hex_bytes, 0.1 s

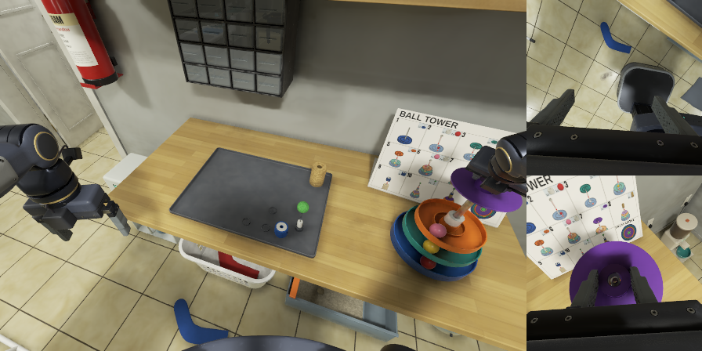R 524 396 378, 50 75 44, 65 0 -76, 43. L -355 441 273, 0 100 0, 100 0 10, 110. Base. Head 0 45. Camera 691, 0 71 71, 100 0 0

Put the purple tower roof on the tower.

797808882800800800B34800800800800800800000800800800800800
